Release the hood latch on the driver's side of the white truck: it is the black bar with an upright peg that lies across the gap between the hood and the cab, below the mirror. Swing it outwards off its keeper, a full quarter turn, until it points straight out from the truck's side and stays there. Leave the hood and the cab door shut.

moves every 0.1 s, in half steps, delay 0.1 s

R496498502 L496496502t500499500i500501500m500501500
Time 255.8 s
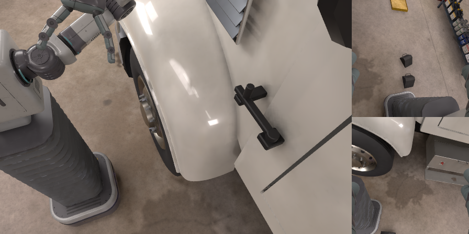C557 R339592297576561521546473415126t500425646i512574647m488574647e242636275 L445592353483565426407465491126t500575645i512426647m488426647e447626456

L508498503501498497500t500494500i500506500m500506500
L527498505505494496500t500488500i500512500m500512500
L554498510505490493500t500488500i500512500m500512500
L579498511508486489500t500490500i500511500m500511500
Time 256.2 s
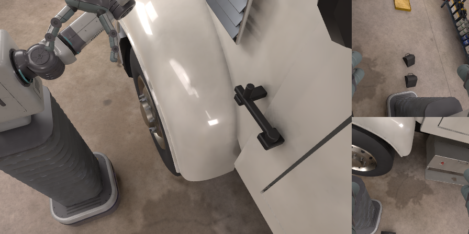C557 R339592297576561521546473415126t500425646i512574647m488574647e242636275 L451592353488567427406468486110t500565646i512437647m488437647e447625456

L596500514511482486500t500493500i500511500m500511500
L599502512512480483500t500495500i500511500m500511500e487468500
L599504512512480483500t500495500i500511500m500511500e488470497
L598506510510480484500t500494500i500511500m500511500e492472493
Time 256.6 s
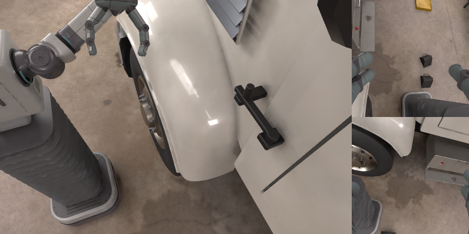C557 R339592297576561521546473415126t500425646i512574647m488574647e242636275 L473594356505573432406480472090t500557646i512449647m488449647e445619455

L597510507510480484500t500493500i500511500m500511500e494476492
L601512507512480483500t500492500i500511500m500511500
L598516506513480485500t500491500i500510500m500510500
L599518503510480484500t500491500i500505500m500505500
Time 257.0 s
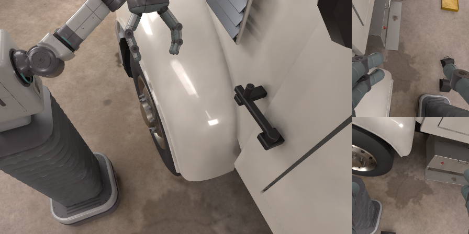C557 R339592297576561521546473415126t500425646i512574647m488574647e242636275 L495597358521577440410493458069t500548646i512462647m488462647e445614452

L600520501510480484500t500491500i500504500m500504500
L599524499510480484500t500491500
L594526497510480484500t500498499i500504499m500504499
L593528495512480483500t500486497i500513497m500513497
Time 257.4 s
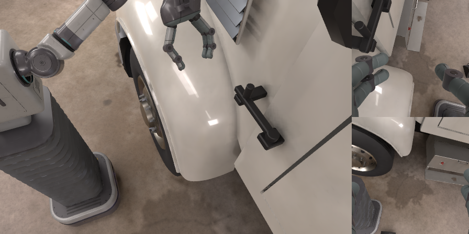C557 R339592297576561521546473415126t500425646i512574647m488574647e242636275 L518603357538578451416506445056t500539646i512466647m488466647e447610447

L590530494512482483500t500498500i500501500m500501500
L585532492511482486500t500487498i500506499m500506499
L570530493507484488500t500503501i500493501m500493501
L551522495505488491500
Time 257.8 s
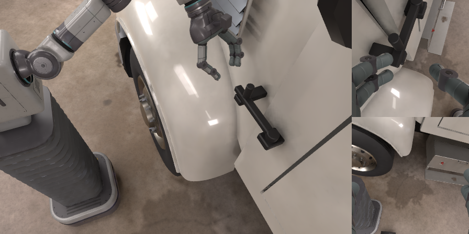C557 R339592297576561521546473415126t500425646i512574647m488574647e242636275 L537610356551578463425518436041t500530644i512471646m488471646e450607440

L529510500504494494500
L507502501
hold
hold
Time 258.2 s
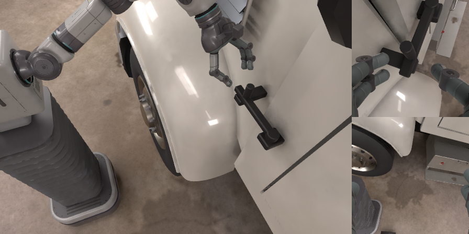C557 R339592297576561521546473415126t500425646i512574647m488574647e242636275 L541612356554577465427521435052t500535645i512466646m488466646e450606438

hold
hold
L496496502
L495494503
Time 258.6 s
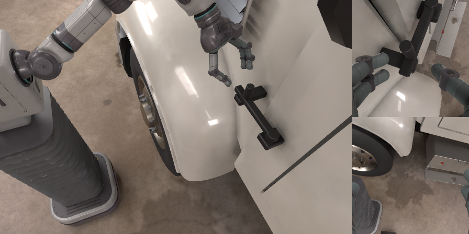C557 R339592297576561521546473415126t500425646i512574647m488574647e242636275 L541612356554577465427521435052t500535645i512466646m488466646e450606438

L493492503
hold
hold
hold
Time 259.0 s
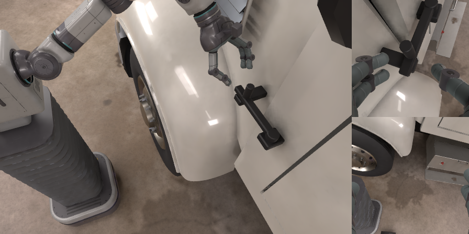C557 R339592297576561521546473415126t500425646i512574647m488574647e242636275 L540612356554577465427521435052t500535645i512466646m488466646e450606438

L504508489t500498500i500502500m500502500
L514520478500498500500t500495500i500505500m500505500
L520530473
L522532472t500495500i500505500m500505500
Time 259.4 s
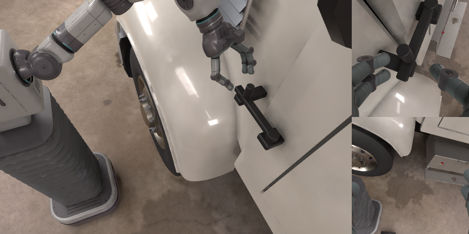C557 R339592297576561521546473415126t500425646i512574647m488574647e242636275 L543616352554577466428521434045t500532646i512469646m488469646e452607435

L524534475t500495500i500504500m500504500
L521530483t500495500i500505500m500505500
L515526490t500495500i500500501m500504500
L509520491t500495500m500504500
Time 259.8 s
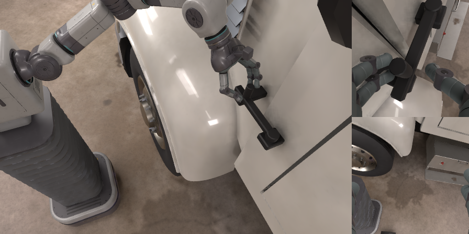C557 R339592297576561521546473415126t500425646i512574647m488574647e242636275 L549623348554577466428521434036t500526645i512472647m488473646e455609432

L503506496t500495500i500498500m500499500
Lt500495500i500498500m500499500
Lt500495500
Lt500495500
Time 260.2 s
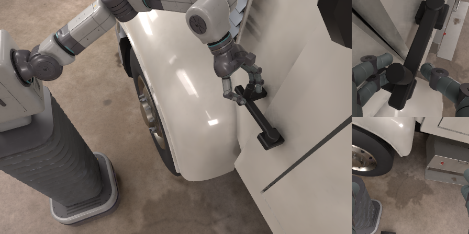C557 R339592297576561521546473415126t500425646i512574647m488574647e242636275 L549624347554577466428521434032t500520645i512470647m488472647e455609431

Lt500495500
L496496502t500495500
Lt500495500
Lt500495500
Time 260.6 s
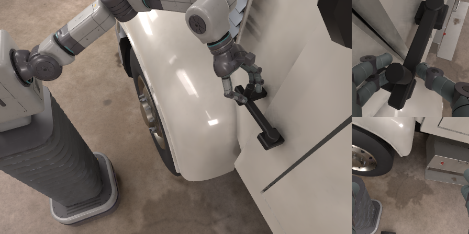C557 R339592297576561521546473415126t500425646i512574647m488574647e242636275 L549624347554577466428521434026t500514645i512470647m488472647e456609431

Lt500495500
Lt500495500
Lt500495500
Lt500497500i500501500
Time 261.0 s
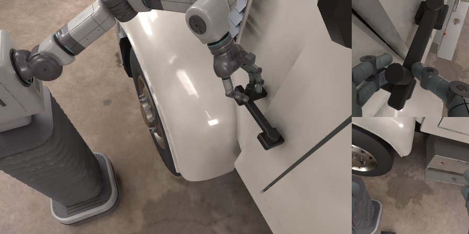C557 R339592297576561521546473415126t500425646i512574647m488574647e242636275 L549624347554577466428521434020t500508645i512470647m488472647e455609431

Lt500493496i500508498m500508498
L495494503t500482490i500518496m500517496
Lt500473481i500526491m500526491
Lt500473481i500523492m500528490
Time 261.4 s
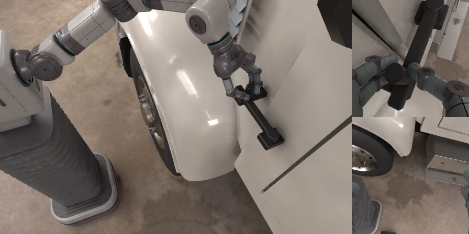C557 R339592297576561521546473415126t500425646i512574647m488574647e242636275 L549624347554577466428521434007t500503643i512483644m488474646e456609431

Lt500473481i500516494m500530489
Lt500474483i500512496
L489492505497498499500m500531489
L480492501496494500500
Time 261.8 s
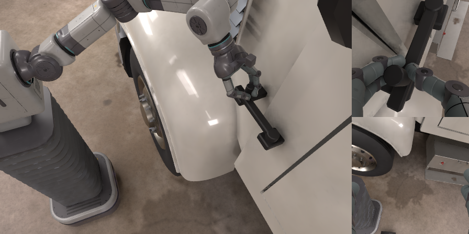C557 R339592297576561521546473415126t500425646i512574647m488574647e241636275 L549624346554577466428521434005t500502643i512485644m488474646e455609431

L468492493492488502500
L453492485489484505500i500515494m500534487
L436492473486478507500t500476482i500518492m500533488
L429492463483472506500
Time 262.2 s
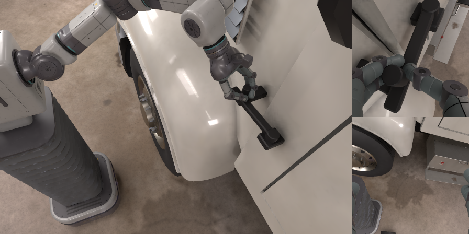C557 R340592297576562521546473415126t500425646i512574647m488574647e241636275 L544624343555576466435514426004t500500643i512486644m488472647e453606433

L433494453479468508500t500486491i500507497m500517496
L439494447478466510500t500499500i500498501m500500501
L444494445477466511500t500500499m500499500
L451496439477468511500t500500499i500497501
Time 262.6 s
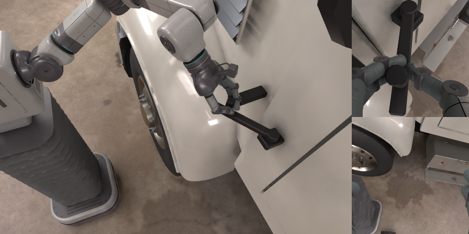C557 R339592297576561521546473415126t500425646i512574647m488574647e241636275 L534624331558575469454499411008t500501643i512484645m488468648e450599428

L462496434477468511500m500503499
L471498425476466509500
L477498420476468509500t500505503i500500501m500502499
L487500422478470509500i500503501
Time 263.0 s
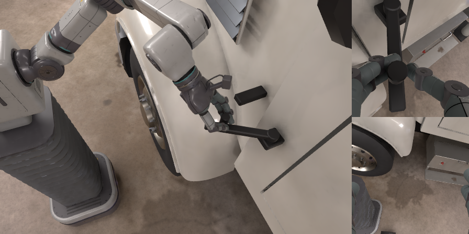C557 R339592298576561521546473415126t500425646i512574647m488574647e241636275 L531623317561574470475482405013t500502643i512480646m488465648e449593416

L496502431479472508500t500505502m500502499
L502502444483476506500i500507499m500501499
L502500457487482506500t500495498i500506498m500505499
L500500469488488503500t500489495i500511496m500510498
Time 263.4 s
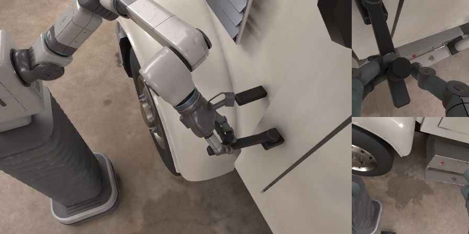C557 R339592297576561521546473415126t500425646i512574647m488574647e242636275 L532623306562573473492471405019t500506645i512477648m488463647e449590403

L498500481492494502500t500482491i500517494m500516497
Lt500483490i500519493m500518497
Lt500485492i500517494
L490500494498500501500t500487492i500516494m500516497
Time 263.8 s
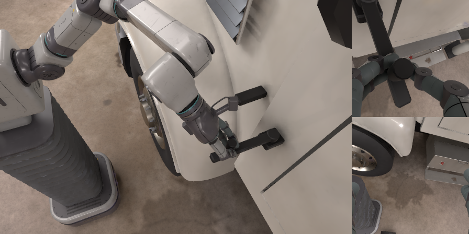C557 R339592297576561521546473415126t500425646i512574647m488574647e242636275 L533624304562573473495469405013t500502644i512478647m488465646e449590401

Lt500488494i500515495m500515498
L488500494498502501500t500494497i500508498m500508499
L487500500500504500500t500499500i500500501m500500501
L486498502t500501500i500499500m500499500
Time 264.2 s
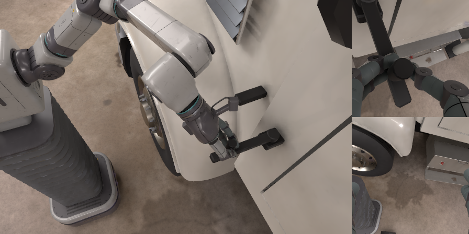C557 R339592297576561521546473415126t500425646i512574647m488574647e242636275 L533624304562573472494469405014t500503644i512477648m488464646e449591401

L487496502500502500500t500501500i500499500m500498500
L486488502499502498500t500502499i500499499m500498500
L483476506501506497500t500503499i500499499m500497500
L475462512505510496500t500514500i500495498m500492500
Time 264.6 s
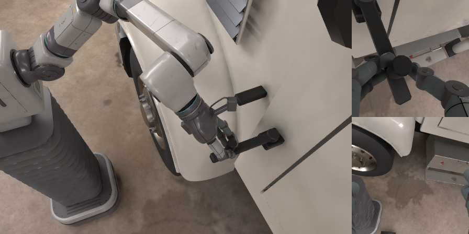C557 R339592297576561521546473415126t500425646i512574647m488574647e241636275 L532622304562573471491470405021t500505644i512471649m488462646e449590403

L466446517505512493500t500525501i500491497m500487500
L458440523506514490500t500530501i500485497m500483500e490492529
L450442529509518491500t500528501i500483499m500482500e496502542
L443450534511518490500t500523500i500484500m500483500e499508549
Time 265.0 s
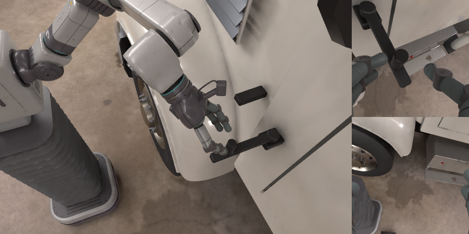C557 R338592297576561521546473415126t500425646i512574647m488574647e242636275 L523611309563571468479476405065t500534645i512458646m488445647e446589410

L439456539509516491500i500492501m500490500
L435462540509516491500i500498501m500496500
L435472540509516491500t500503500i500502500m500501500
L439480534507512492500m500503500
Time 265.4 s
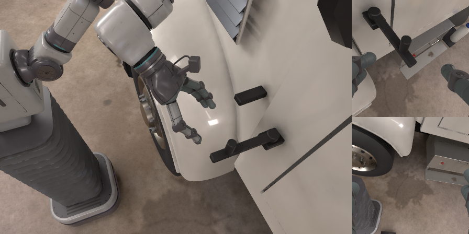C557 R339592297576561521546473415126t500425646i512574647m488574647e242636275 L511604316564569465467484407088t500548645i512451647m488436647e444590422

L450488526505508496500m500504500
L468492517504506498500m500505500
L486496509m500505500
Lm500505500
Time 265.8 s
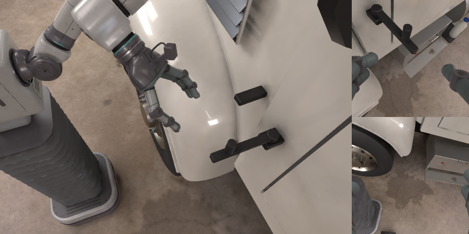C557 R338592297576561521546473415126t500425646i512574647m488574647e242636275 L504603320564568464462487408085t500549645i512452646m488441647e442590427

Lm500505500
Lm500505500
Lm500505500
Lm500505500
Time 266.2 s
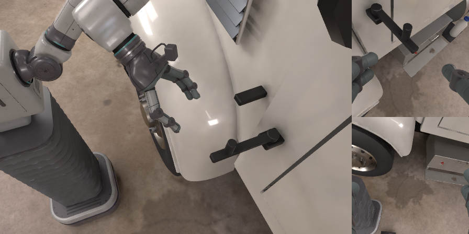C557 R339592297576561521546473415126t500425646i512574647m488574647e242636275 L505603320564568464462487408082t500549645i512452646m488447647e442590428

Lm500505500
Lm500504500
Lm500503500
hold
hold
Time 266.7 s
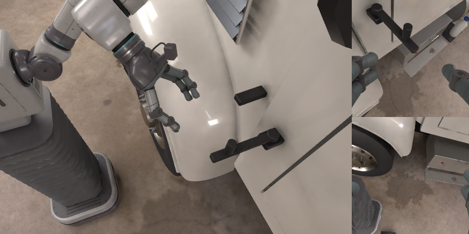C557 R339592297576561521546473415126t500425646i512574647m488574647e242636275 L505603320564568464462487408080t500549645i512452646m488452647e442590427

hold
L495496504
hold
hold
hold
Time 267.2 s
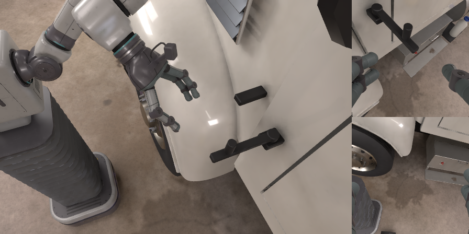C557 R339592297576561521546473415126t500425646i512574647m488574647e242636275 L505603320564568464462487408080t500549645i512452646m488452647e442590428

hold
hold
hold
L496496502
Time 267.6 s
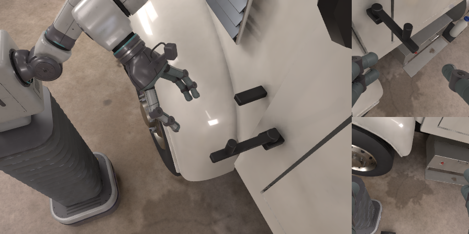C557 R339592297576561521546473415126t500425646i512574647m488574647e242636275 L505603320564568464462487408080t500549645i512452646m488452647e442590428

hold
hold
hold
hold
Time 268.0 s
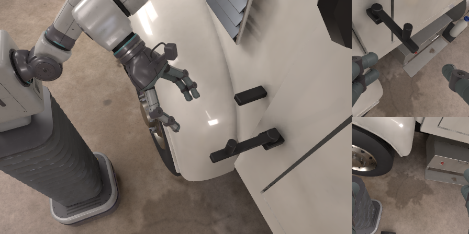C557 R339592297576561521546473415126t500425646i512574647m488574647e242636275 L505603320564568464462487408080t500549645i512452646m488452647e442590428

done
